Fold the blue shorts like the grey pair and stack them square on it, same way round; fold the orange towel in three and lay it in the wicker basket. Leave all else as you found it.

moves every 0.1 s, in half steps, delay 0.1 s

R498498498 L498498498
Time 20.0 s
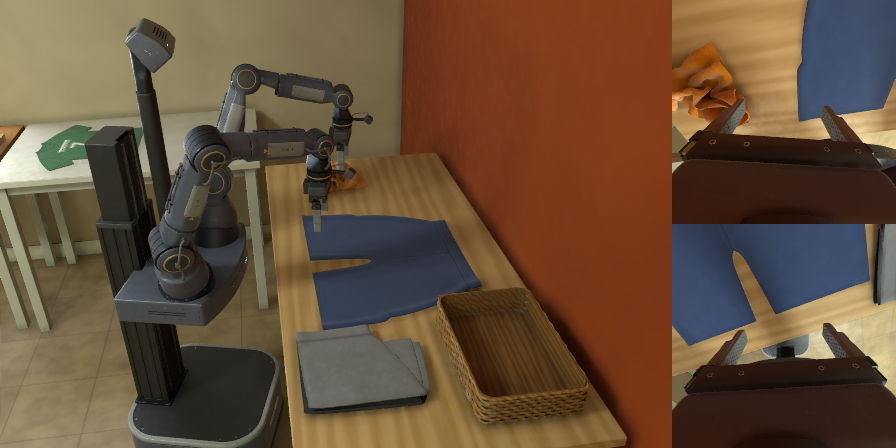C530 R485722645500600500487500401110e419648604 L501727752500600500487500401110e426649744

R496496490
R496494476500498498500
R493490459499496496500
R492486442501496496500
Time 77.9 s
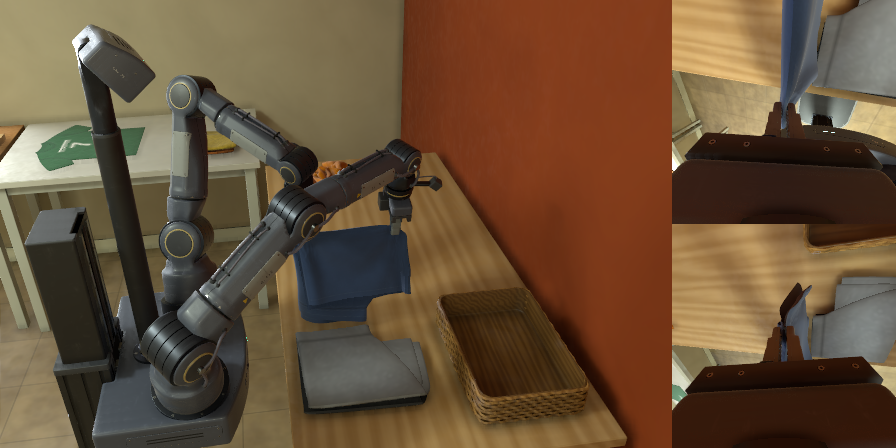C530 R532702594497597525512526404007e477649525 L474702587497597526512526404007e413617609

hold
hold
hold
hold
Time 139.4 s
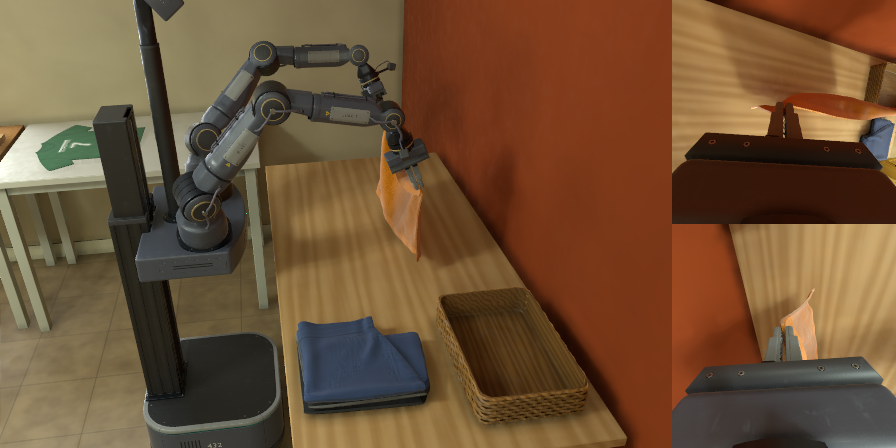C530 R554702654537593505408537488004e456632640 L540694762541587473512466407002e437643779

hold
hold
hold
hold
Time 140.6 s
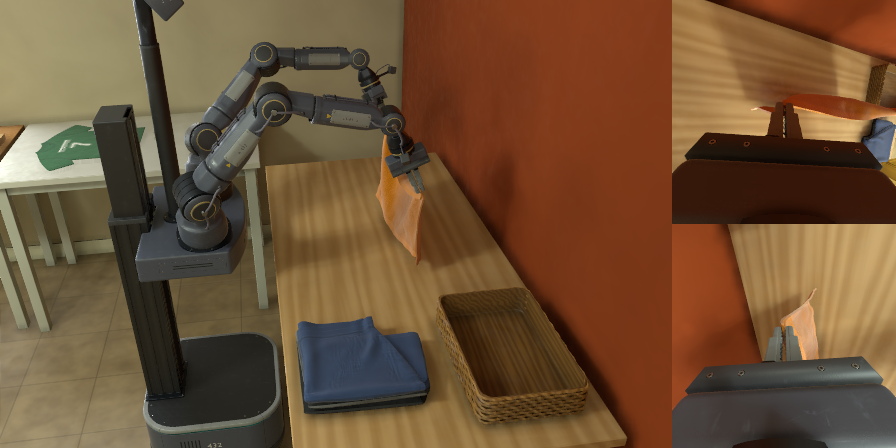C530 R555706654537593505408538488004e457634640 L541698762542587473512465407002e438645780

R483536497 L477540498498500498500
R466532494 L459536497498500498500
R454528492 L448532493
R450528490 L442532492496500501500
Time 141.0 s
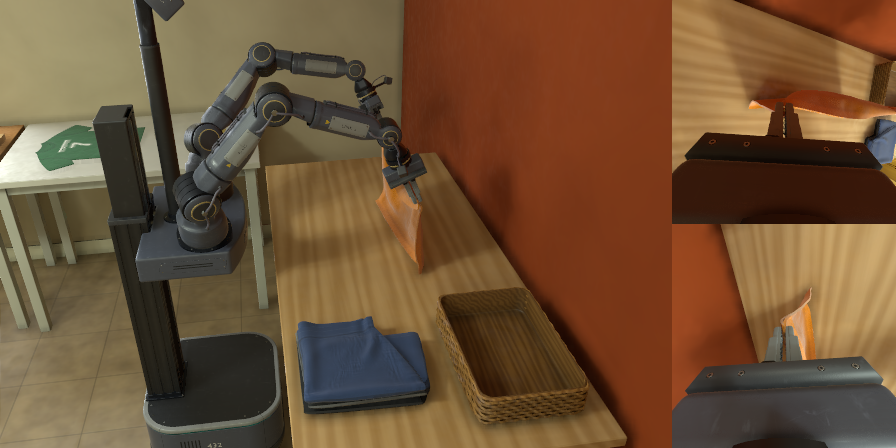C530 R552714653539592505409539488004e456633640 L537706762543586472512463408002e434645785

R452530490 L446532493496502503500
R454530492498500502500 L451534496497502505500
R454530494499500504500 L450534494497502505500
R454530494499500504500 L448532493496502503500
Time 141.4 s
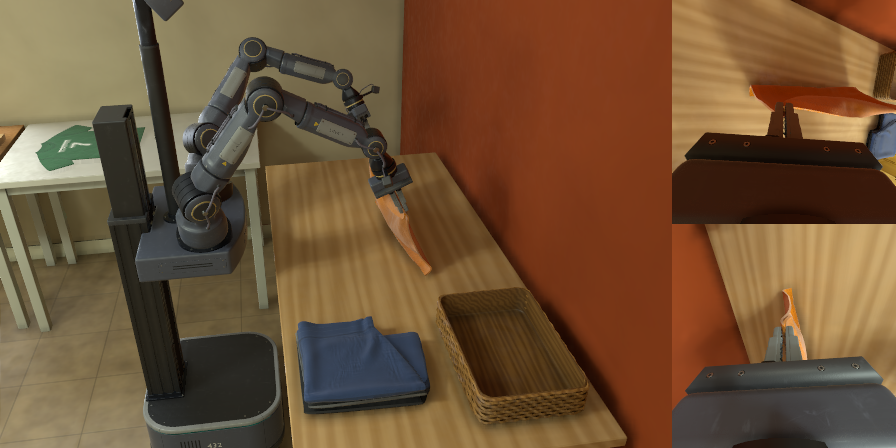C530 R543720652538592505409539488004e451629638 L527714761542586469512462408002e427642788

R454528492501502504500 L448532493496502503500
R452528492501500504500 L448532493497502505500
R454528494499500504500 L450532494497502505500
R454530494499500504500 L450534494
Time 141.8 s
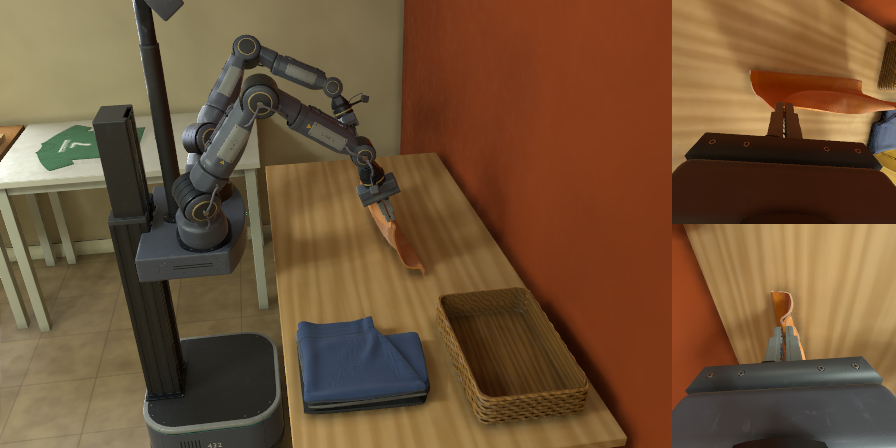C530 R533727650535593505407536488004e449627637 L516721760539586467512460409002e421640790

R454530494 L448534495496502503500
R454530492501500504500 L450534492497502505500
R456530493501500504500 L452534492497502505500
R456532493499500504500 L452538494497502505500
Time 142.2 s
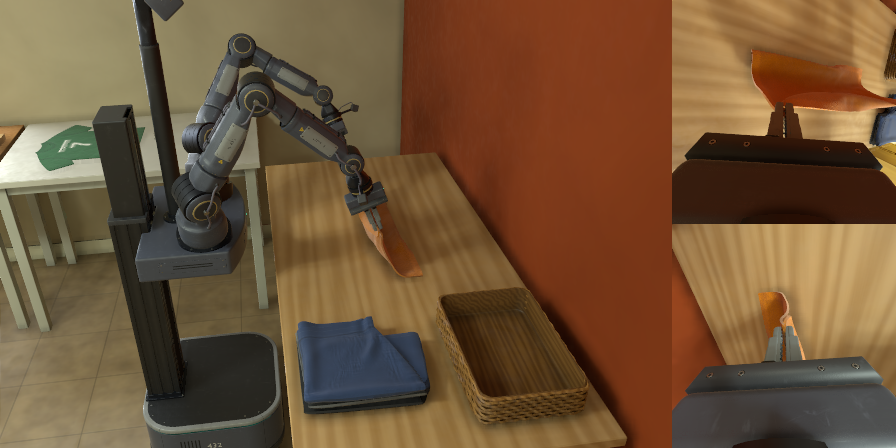C530 R524733649533594504406533488004e447626637 L506728758537586465512458410002e417640792

R458532493499500506500 L452538494497504505500e489512518
R458534493499500508500 L452538494497504507500e493514517
R458536493499502508500 L454538494497504507500
R458538493499502508500 L454538494497504507500
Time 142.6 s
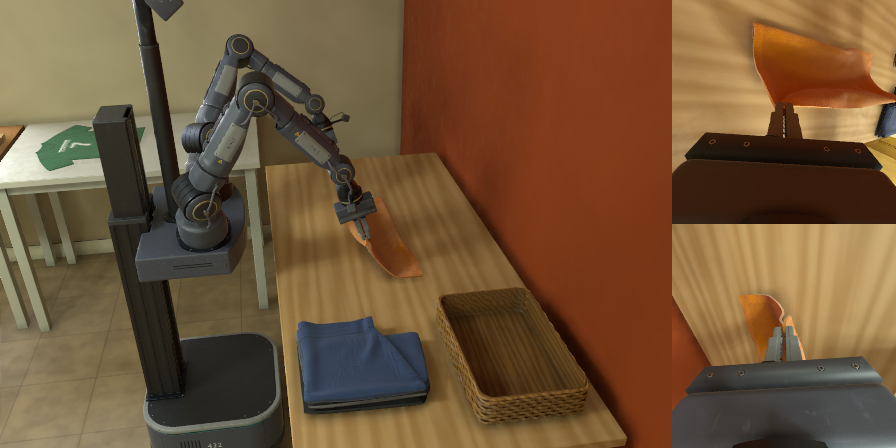C530 R516740648529596504405529488004e447626637 L496737757533587462511457411002e414641795

R461538495499500508500 L454540492497504507500
R461538495499500508500 L454540492497504507500
R461538495499500508500 L454540492497504507500
R461538495500500510500 L454540494497502507500
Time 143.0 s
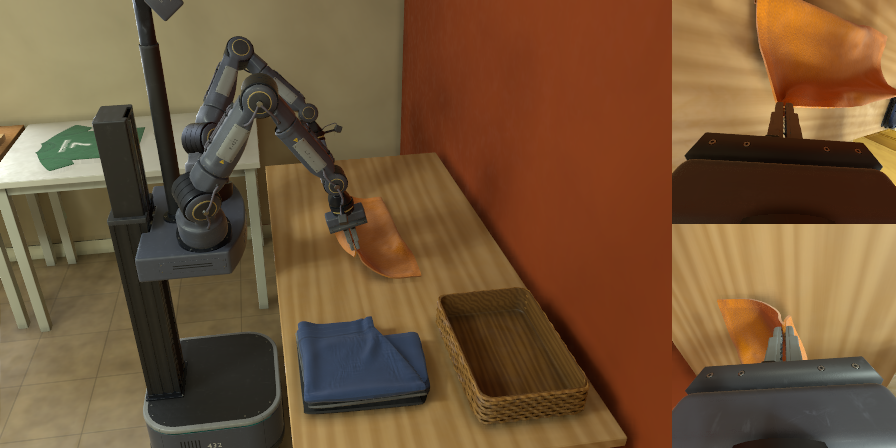C530 R508749647523597503404524488004e449627638 L487745756527587459511455411002e413643797

R461540495500500510500 L454540494497502507500
R458538493497500509500 L454540494497504507500
R458536493497500509500 L454540494497504507500
R459536495500500510500 L454540494495504507500
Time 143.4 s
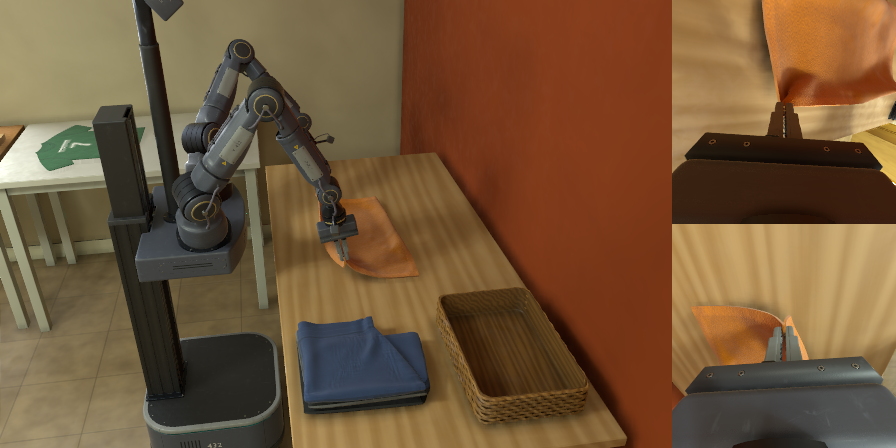C530 R500757646517598502402517488004e453630639 L478754755523587457511454412002e413647800

R459538495500500510500 L454540494495504507500
R458536493500500510500 L452540492495506509500
R458534493498500511500 L452538494495506509500
R454530494498500513500 L450532494495504509500
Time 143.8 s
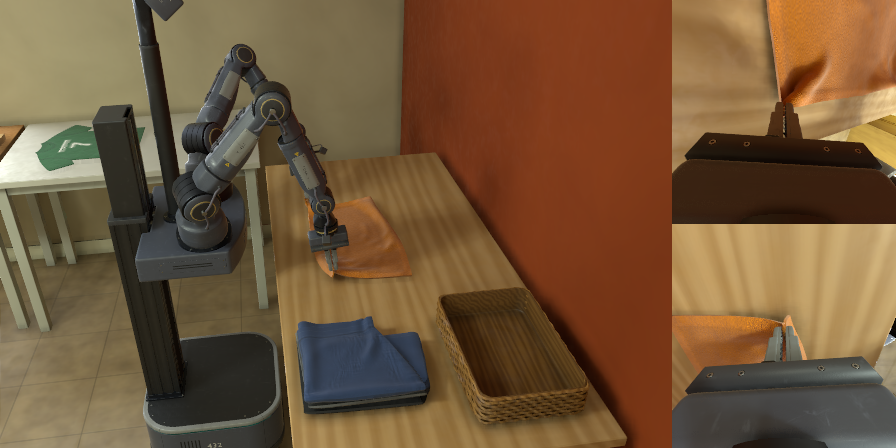C530 R491765645510599501401511488004e457633640 L468763753516587453511452413002e413652803

R452524492498500513500 L448526493495504509500
R454516492500500510500 L450520492497504509500
R461512495499500506500 L456514493499504506500
R469508495499500504500 L464508494501504504500
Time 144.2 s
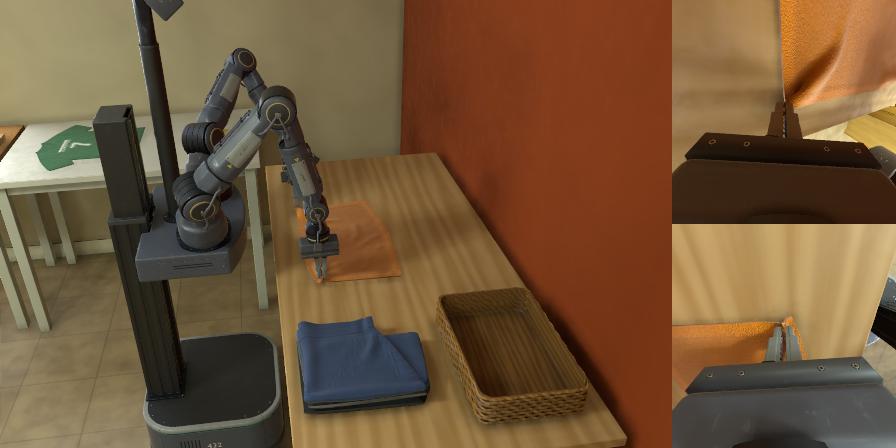C530 R482770644503600500401503487004e460636640 L458769752510586451512450414002e413655806

R475504496499500504500 L475504496501502504500
R485502496501500504500 L485500496
hold
L498498498
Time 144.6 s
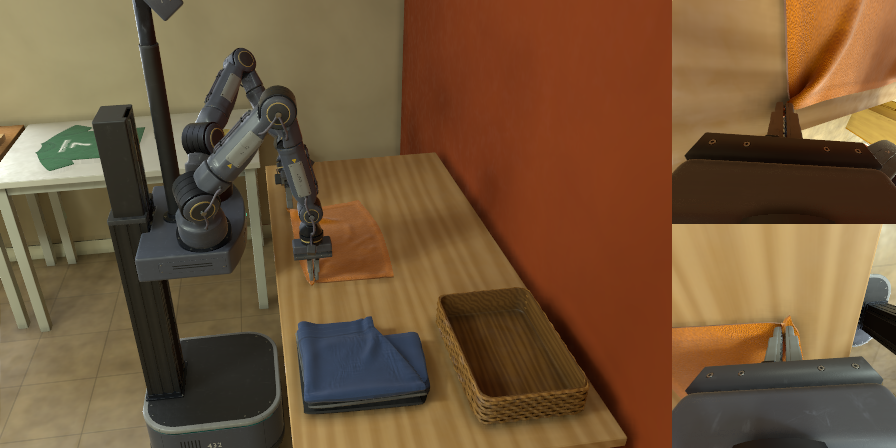C530 R477771643501600500401500487004e460636641 L453770752506587451512450414002e412655806

hold
hold
R496502499 L499498506
R496504499 L498498513
R498506498 L499498516
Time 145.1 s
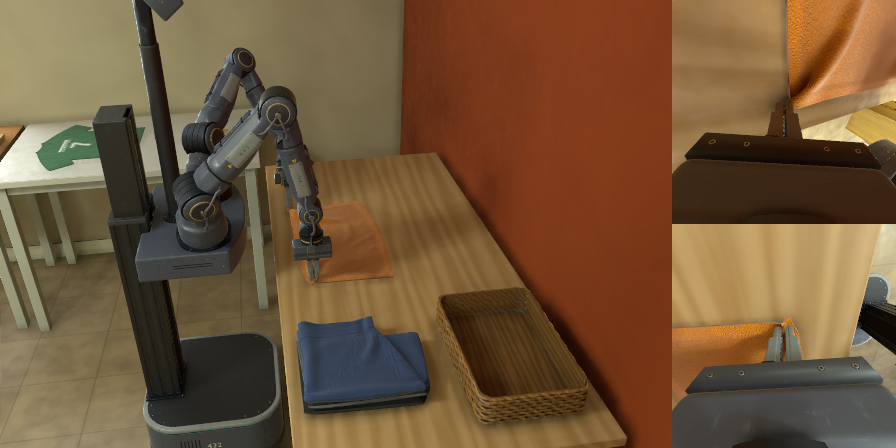C530 R477771643500600500401500487004e460636640 L453770753506587451512450414002e412655806

L499498516e482510511
L498498514e485508509
R495504497500500500511 L500500510e493504505
R493504497 L501498506e498500500
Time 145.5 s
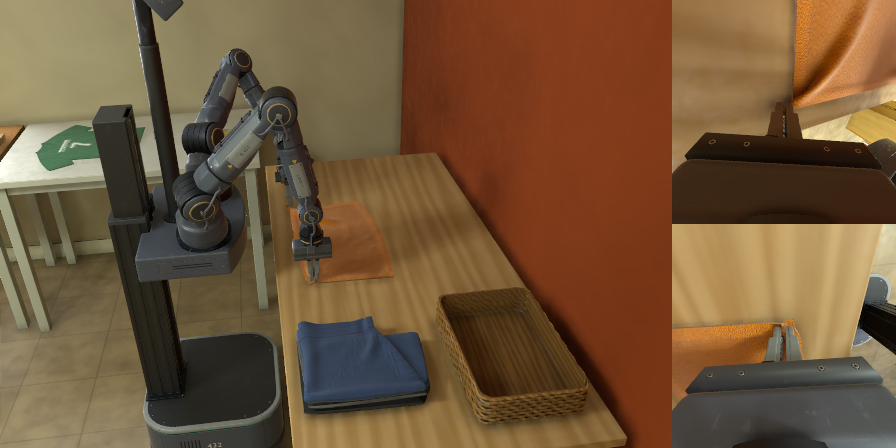C530 R477772643500600500401500487005e460637641 L453770756506587450512450414002e409656808

R489504496500500500523 L498498502500502500511e498500500
R485502496 L498496502e498498500
R483502497500500500535 L498494502500500500518
R485500496 L497492505
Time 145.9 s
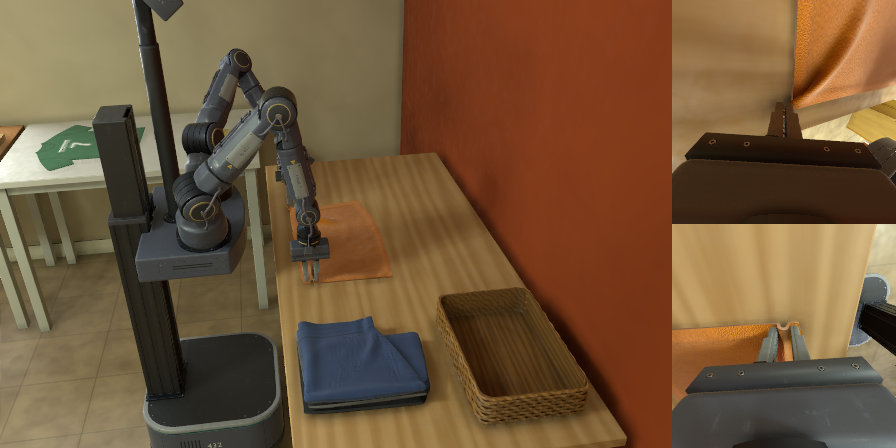C530 R475772643500600500401500487025e460637640 L453770757506587450511450414002e408656808

R485500496500500500514 L497492507
R489498496 L498490511
R491496497 L496490515
R494486499 L495488519
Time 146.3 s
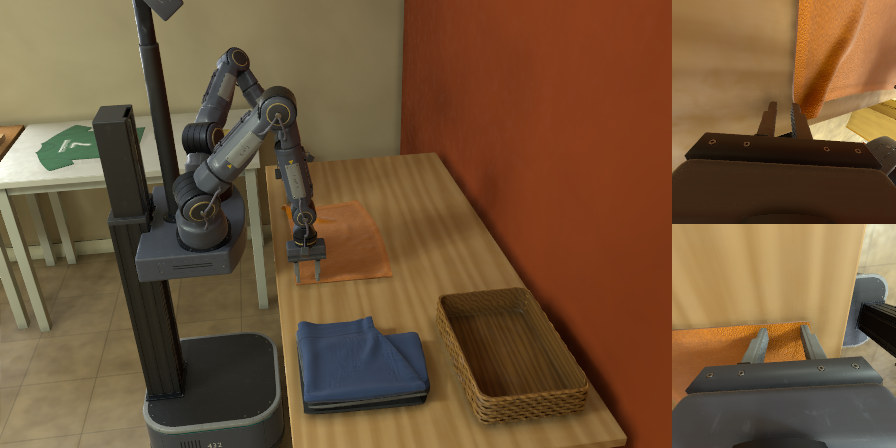C530 R473772642500600500401500488047e460636640 L453768759506587450511450414020e406655808

R496474499 L495484521
R498452498 L495470521
R500438498e445454485 L496458515
R500454498e459468487 L497468509
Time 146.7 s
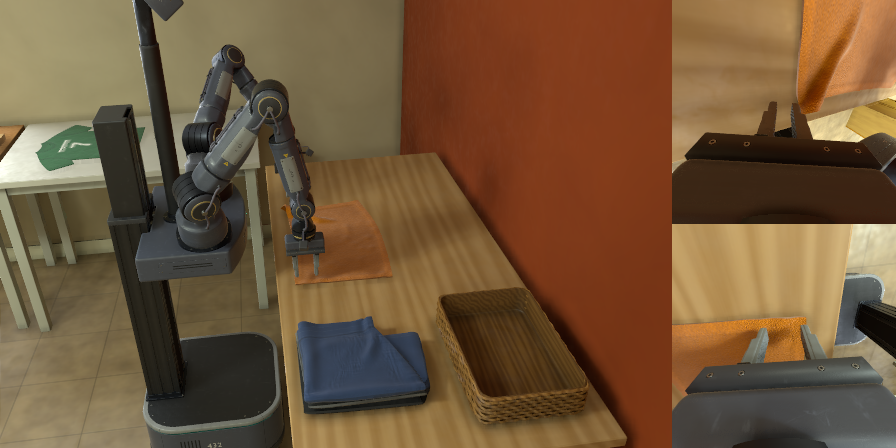C530 R472765643501600500401501487047e455632640 L452764763506587450511450414020e402653807

R498484498e487490494 L498488500
hold
hold
hold
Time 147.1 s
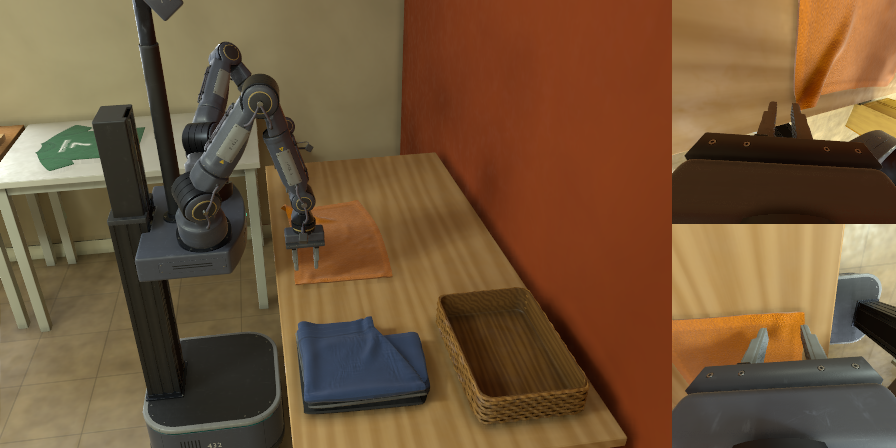C530 R472761643500600500401500488047e450627638 L452761764506587450511450414020e400650806

hold
R507486507498494500500 L501498492504500497526
R519472517498488500500 L506496485506498497500
R531456527498482498500 L508496476507498495500
R539446536496476499500 L509496470511498494500
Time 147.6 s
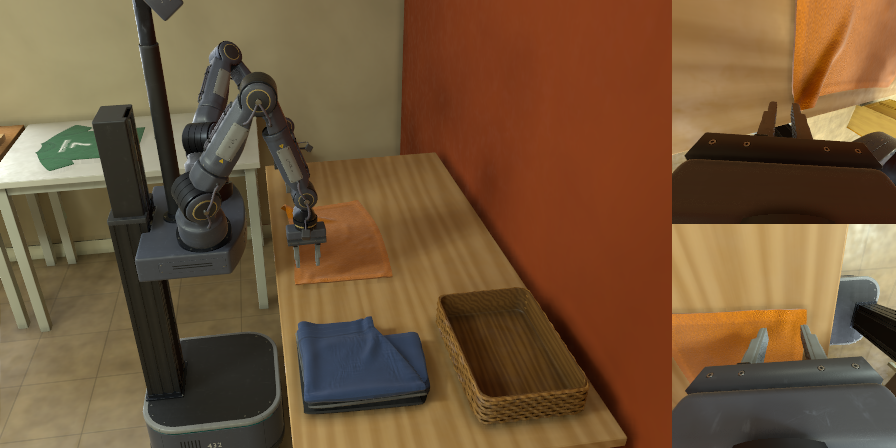C530 R474758644500600499401500483047e448626639 L453761763507587452511451413025e401649805

R544442545494472499500 L510496466513498494500
R548444553493470497500 L512496463515496493500
R547456559493468497500 L512498461515496493500
R545472559495466497500 L510496466517496493500
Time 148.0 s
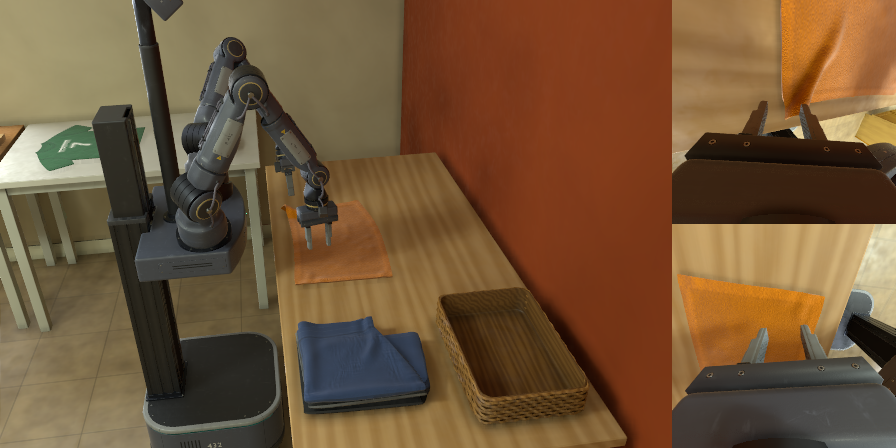C530 R483747654502600495406500465047e442623643 L455760756512591460511459410046e407644800

R545484561495466497500 L511498468517496493500
R543490562495468497500 L509498468515496493500
R544492568497468494500 L507500468513496494500
R544494568497468494500 L505502471511498494500
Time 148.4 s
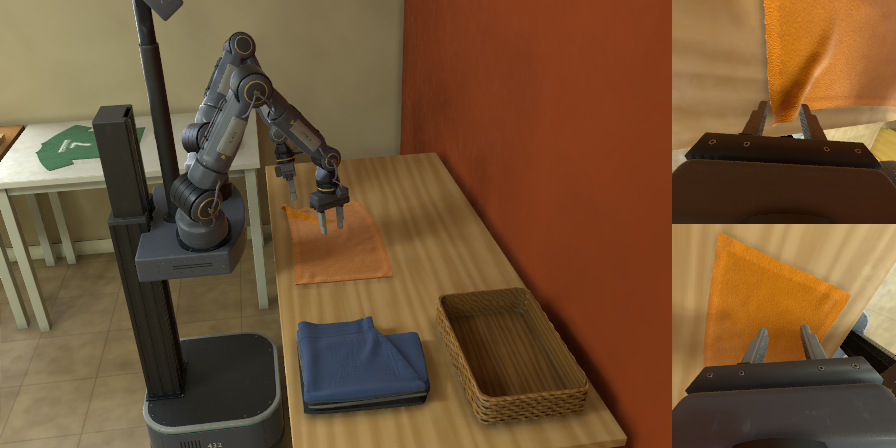C530 R493743667505600492418500443047e443625650 L458760749517594471512469406046e417636788

R544496568497468494500 L505518471508500497500
R542496570497468494500 L504534473504500497500
R541496574497468494500 L501540482
R539494574497466494500 L498536490
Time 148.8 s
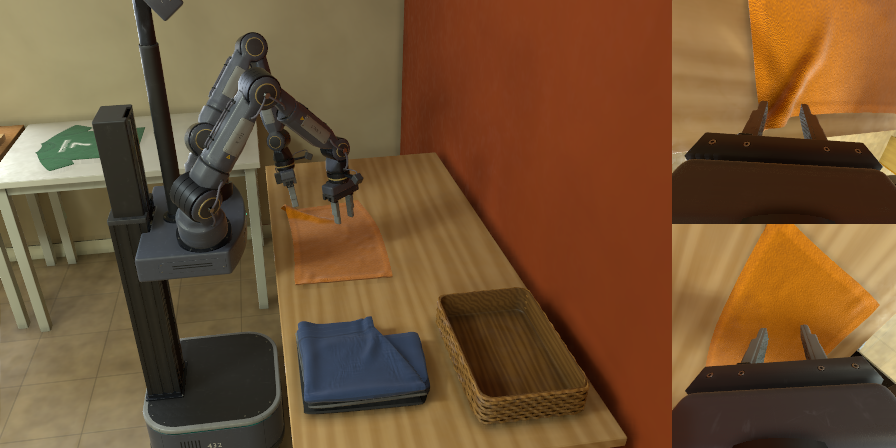C530 R502742681511599492433501426047e447629657 L459764744520595477512474404046e430634776

R535496575497466494500 L497526496
R532496578497468494500 L498518498
R526498579497468496500 L498510498
R522498579497468494500
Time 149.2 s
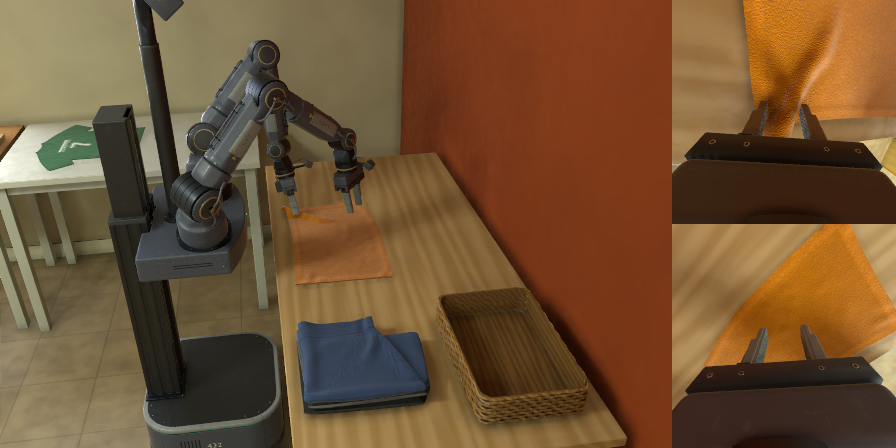C530 R510741698516598492453501412047e451635665 L459770743521595477512474404045e438638772

R518500582497470494500 L499504504
R515502587499472494500 L500502510
R513506585499474494500 L501502516
R509512590499474494500 L499502520
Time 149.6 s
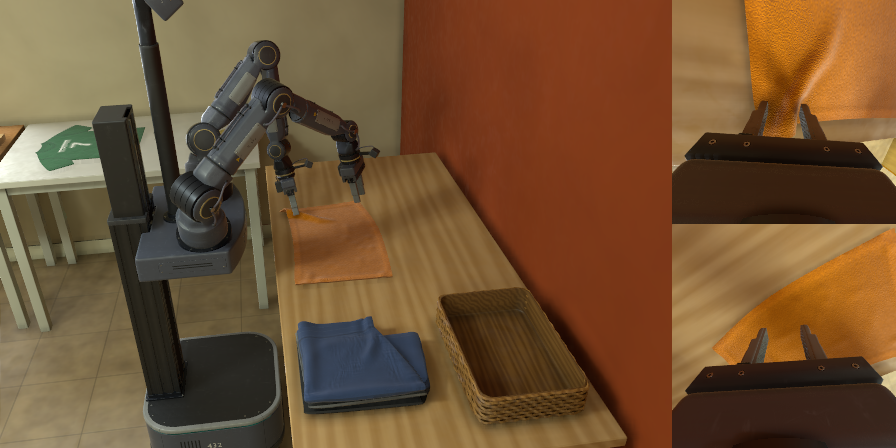C530 R515741715521598494473500404047e453642674 L459770743521595477512474404045e437639773

R505520590501474492500 L500502524
R503524591501474492500 L500502526
R500528593501474494500 L500502524
R500530593501476494500 L500502522
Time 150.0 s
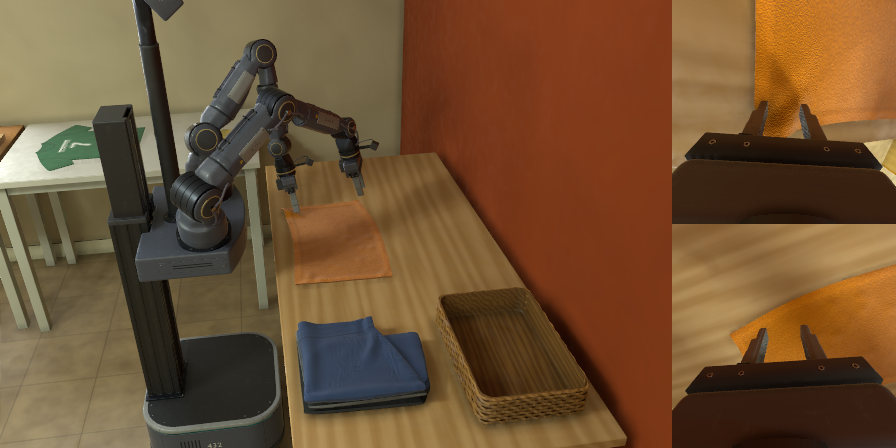C530 R516745734526597498492500400047e454652684 L459770748521595477512474404045e434639779

R498528584501478494500 L501502516
R494524574501480494500 L500500510
R493518554499486496500 L499490504
R494512538500490498500 L498482500
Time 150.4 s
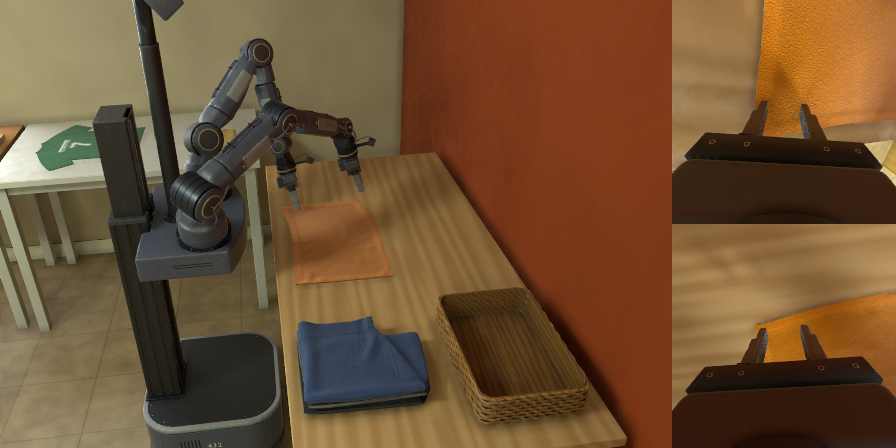C530 R516752752530595502508500400047e454665694 L460770752521595477512474404045e430640783

R497506519 L500484498
hold
L500496498
hold
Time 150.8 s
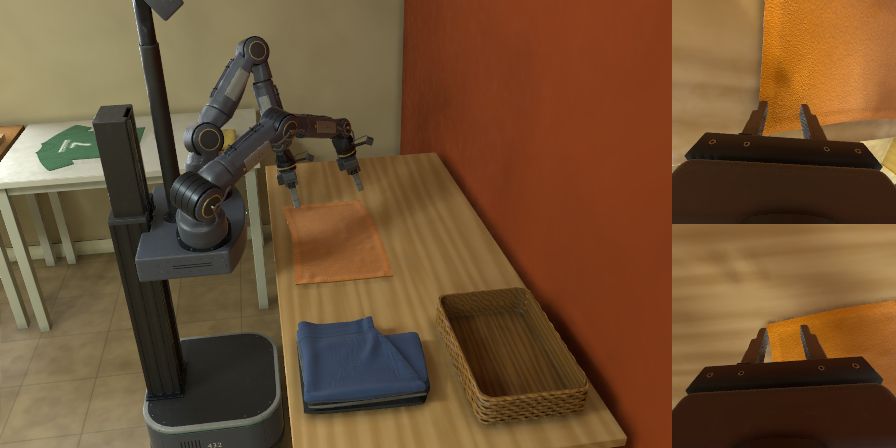C530 R516754758530595503513499401047e454670697 L460768752521595477512474404046e427639784

hold
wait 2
L499500496
hold
hold
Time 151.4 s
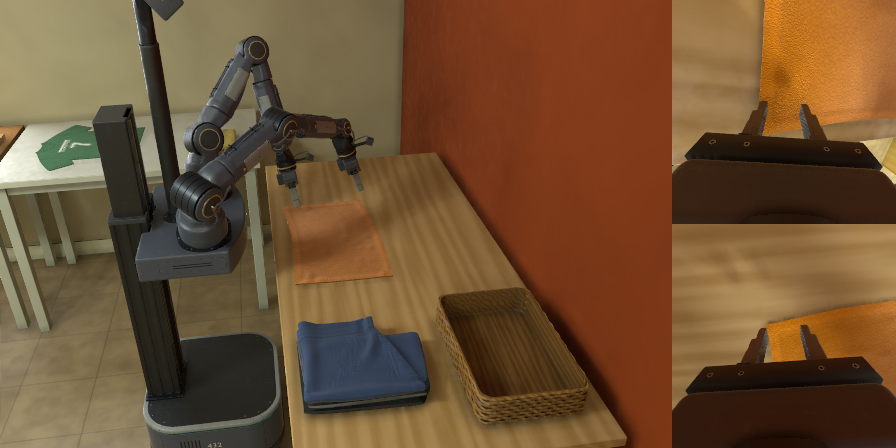C530 R516754758530595503512500401047e454670697 L460768752521595477512474404046e427639784

hold
R498504498 L496498499502500500500
R498512498 L491498497506500501500
R496524499 L485500494510500500500
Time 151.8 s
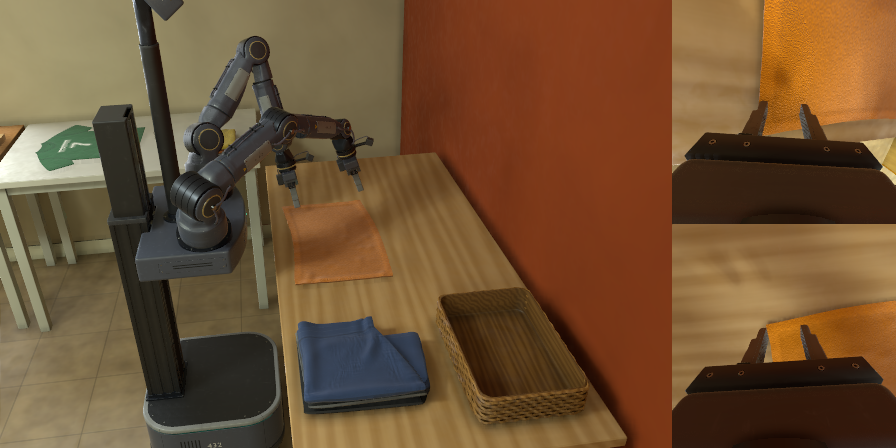C530 R516754758530595503512500401047e454670697 L459768752521595477512475404046e428638783

R496532501 L481502493514500500500
R494536501 L479502494516500497500
R494536501 L481500497516498497500e542486403
R494536501 L483502497516498497500
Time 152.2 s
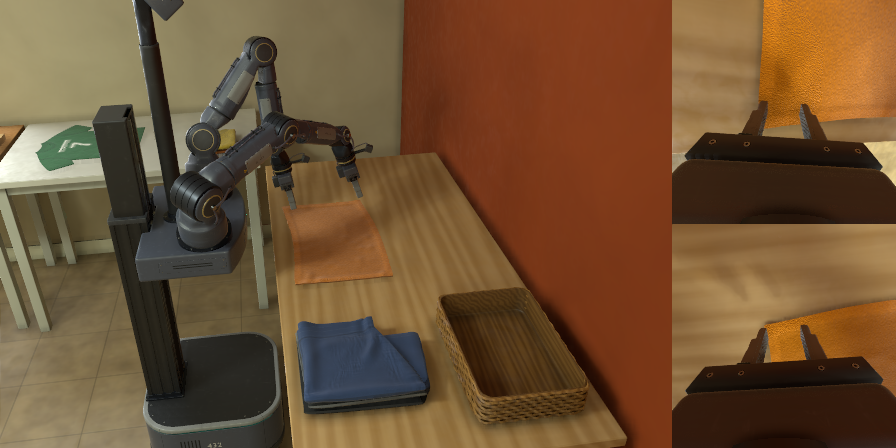C530 R515761758530595503512500401047e454674698 L456768751522597487512484402046e435634768

R496538501 L485504496516500499500
R496536501 L485510496516500499500
R494536501 L487516498516500499500
R496524501 L490518500512500500500
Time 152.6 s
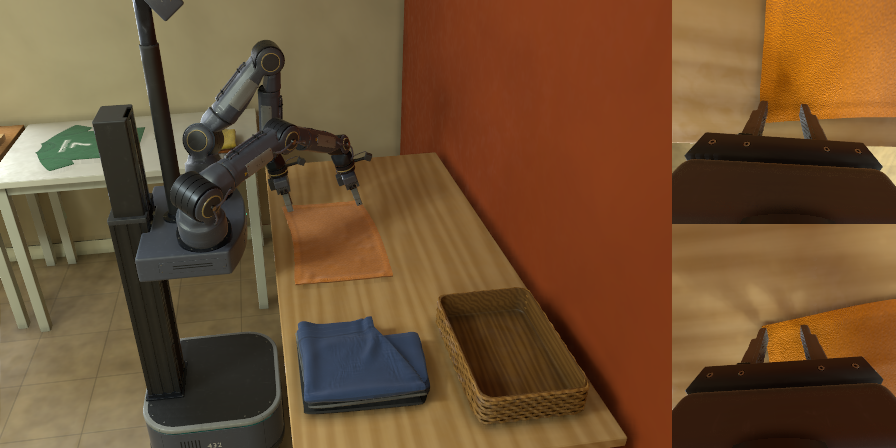C530 R514770759530595503512500401047e454680700 L453770751523597498513495401046e443634749

R496516501 L494514499508500501500
R498506500 L496508499
L498504498
hold
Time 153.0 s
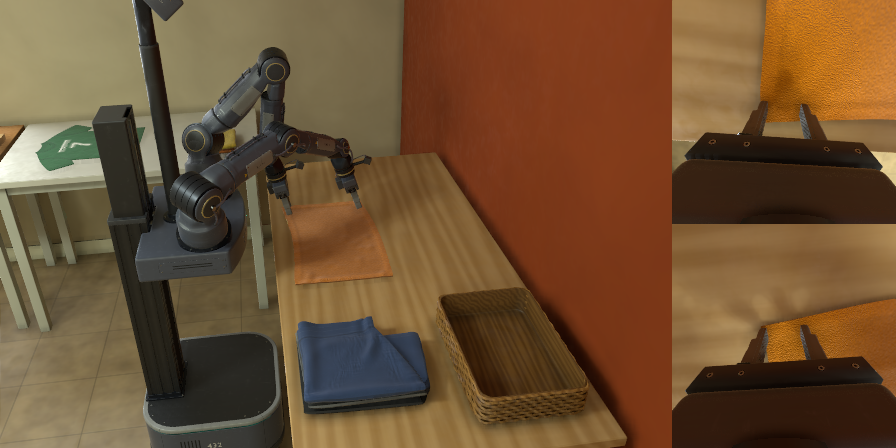C530 R514772759531595503512500401047e454682700 L452772751523597503513500401045e449638740

hold
R497504494500500500490 L499504494500500500490
R498504490500500500490 L499504492500500500490
R498504488500500500490 L498504488500500500490
R500504486 L500504488
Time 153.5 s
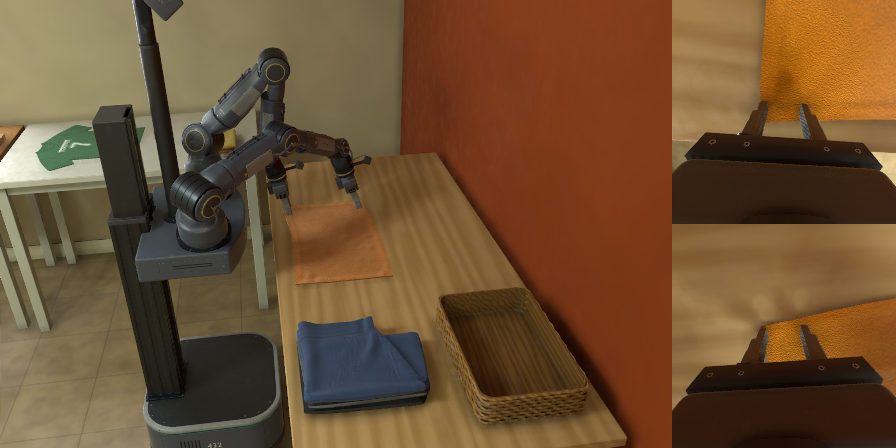C530 R514772759531595504513500401047e454682700 L452772751523597503513500401045e449638739

R498504488500500500490 L500504488500500502490
R500504486500500500490 L500504488500500502490
R498504488500500500490 L500504486498502500490
R500504486500500500490 L500504488498500500490
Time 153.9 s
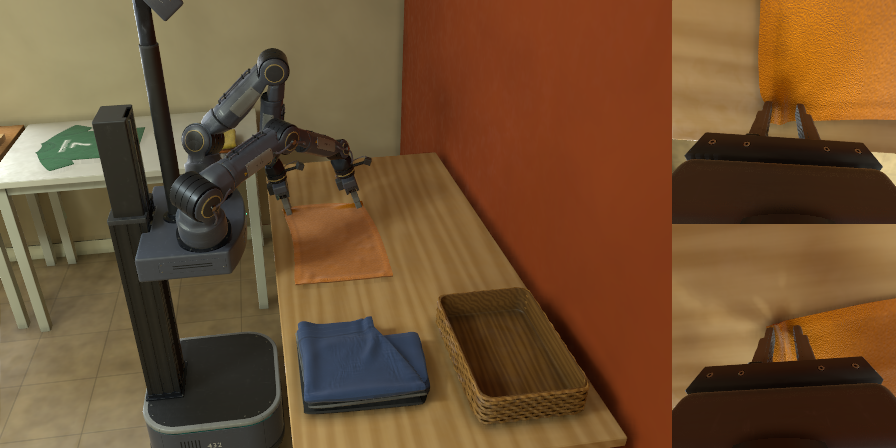C530 R514772757531595504513500401027e454680699 L452772749522597503513500401026e449638736

R498504488500500500491 L500504488500500500490
R498504486498500502492 L500504490500500500491
R498504490498500502495 L500504490500500500492
hold
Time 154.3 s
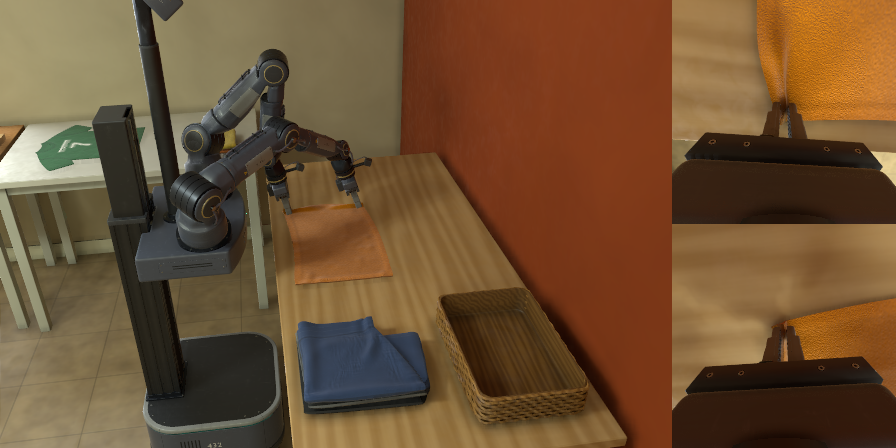C530 R515772755531595504513500401008e455678698 L453772747522597503513500401008e449638735

R497504496500500500500
hold
hold
hold
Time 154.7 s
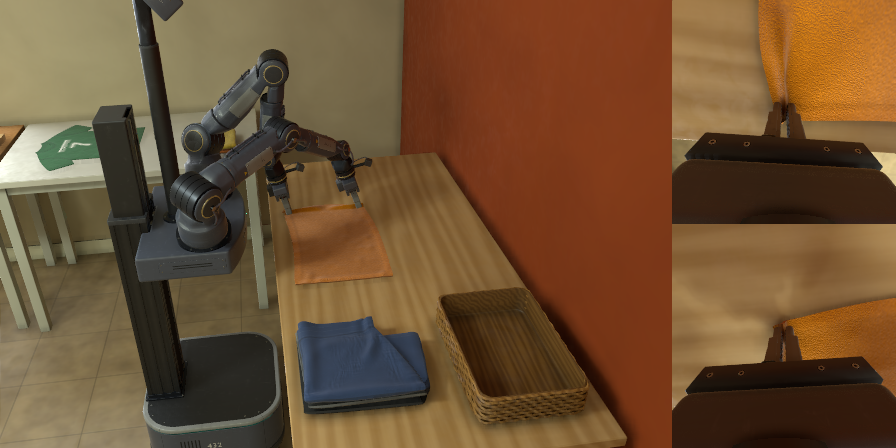C530 R515772755531595504513500401004e455678698 L453772747522597503513501401007e449638734

hold
R499496492 L501496494
R500488488 L502486489
R503476481 L503476483498502500495
R505466479 L503466479498502502500
R504460473 L504460477
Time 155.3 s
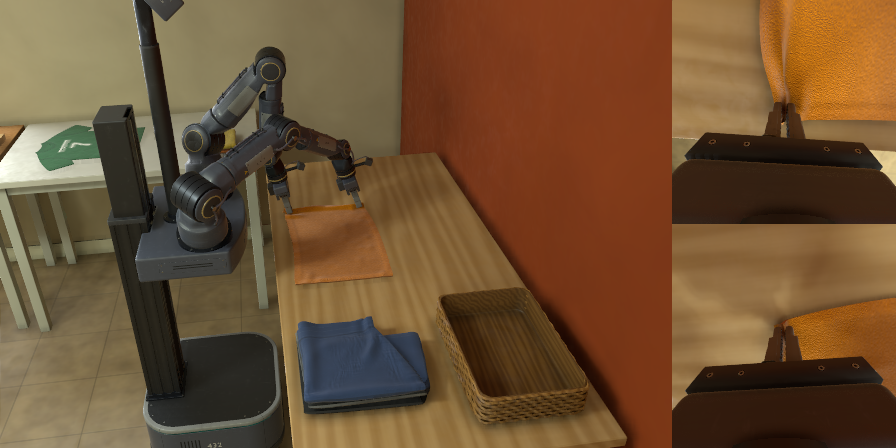C530 R515770753531595504513500401004e455675697 L453770745522597503513500401007e446635734

R505460471 L505460473501500504500
R506458466502500502500e513458467 L505458469503500504500
R506460464 L506460464503498504500
R506462462504500501500 L506462462503498504500
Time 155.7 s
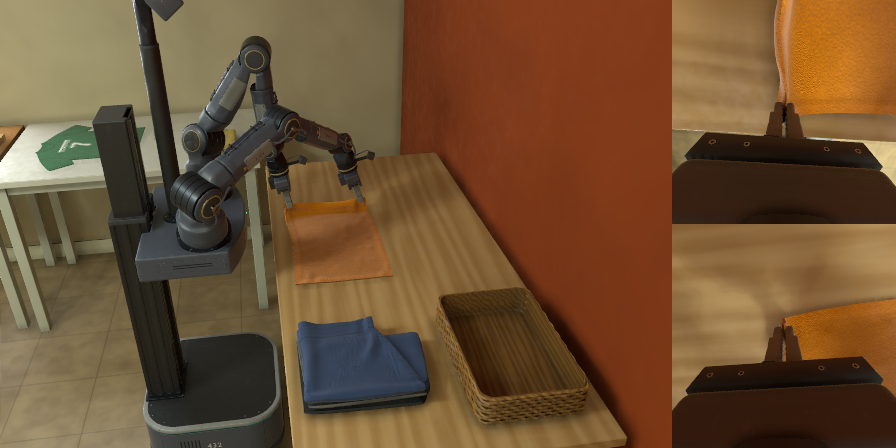C530 R516762748530595504513500401004e456666692 L455762740520598503512501401004e435626733

R504464463504500501500 L507466460503500504500
R505468461505500503500 L507470460505502505500
R507472458507500505500 L507474458507500505500
R509476456509500505500 L507476456509500507500
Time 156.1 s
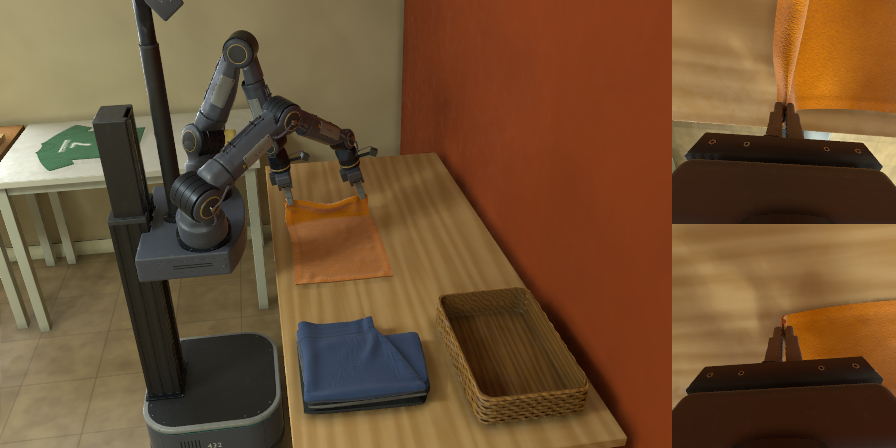C530 R518755740529595507513503401004e458657685 L456754732517598505513503401004e425621727

R508476452511500504500 L506478454509500507500
R506482454511500504500 L506482452509500507500
R506488454511500506500 L506488452511498506500
R508496454511500506500 L508496452513498506500
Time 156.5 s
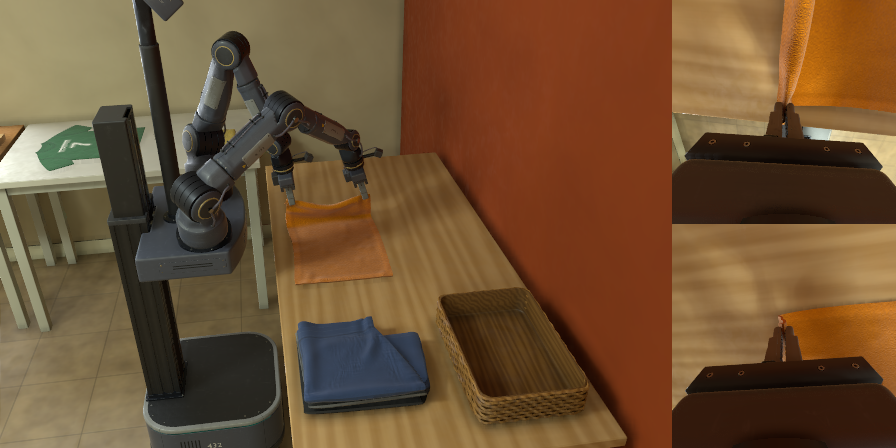C530 R520750731526596514513511401004e461651674 L458750723512599512513510401004e420620719

R508502452513498506500 L508504454515500507500
R508510454515498507500 L508512454515500507500
R507514456515500507500 L507516456515498507500
R507518456515500507500 L507520456515498507500
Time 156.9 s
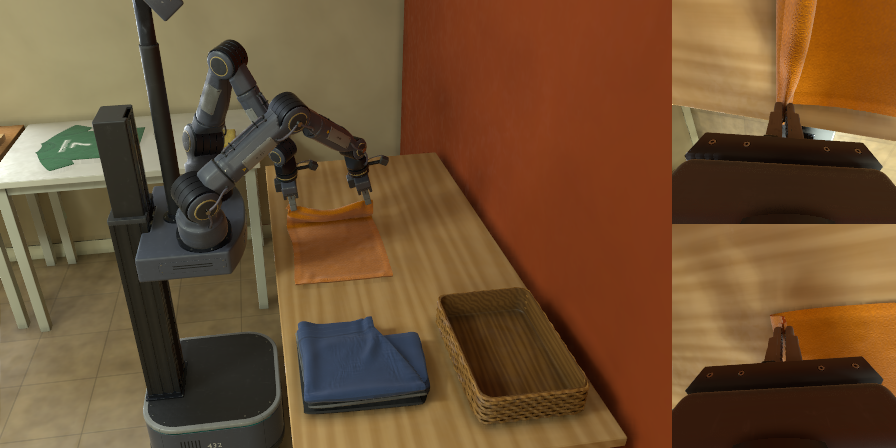C530 R522751721521595523513520403004e465649662 L460751713507597522513521403004e419624706

R505520461515498507500 L505520461515500507500
R506524462517498507500 L506524464515500506500
R506524464517498505500 L504526467515498506500
R504528467517500505500 L505528469515498507500
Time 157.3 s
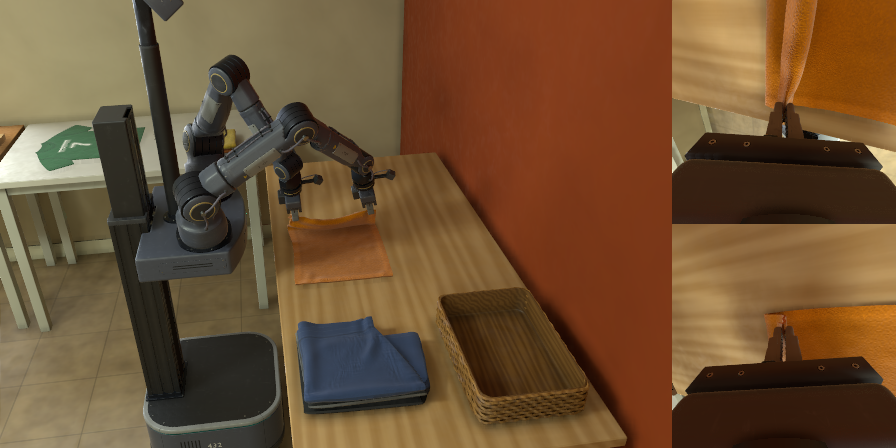C530 R523755713516593533512532406004e471652649 L461755705502594533512532406004e422632693

R505532469517500505500 L505530469515498507500
R505534471517498505500 L505532471515498506500
R505532473517498505500 L506532475517498505500
R506528477515498506500 L505530479515500506500
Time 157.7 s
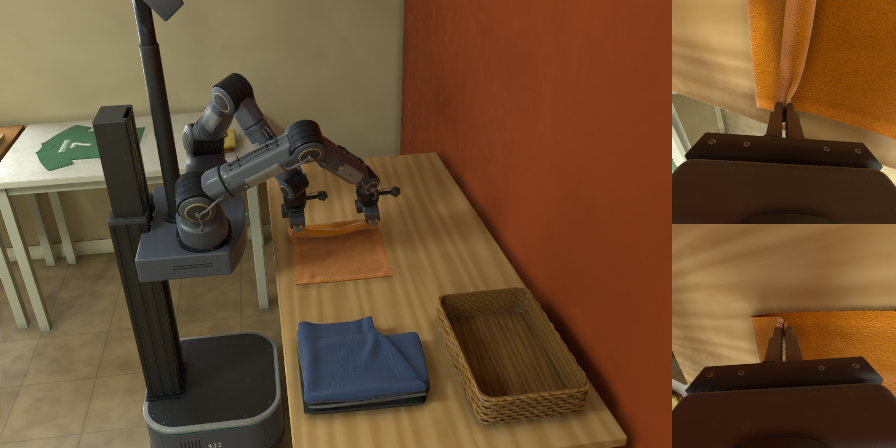C530 R525762706512589545512543411004e477660636 L463762698497590543512543411004e425642683

R505526483511498506500 L505528481513500504500
R502520489509498505500 L502520487509498503500
R501516492507498503500 L501514492506498501500
L499508496
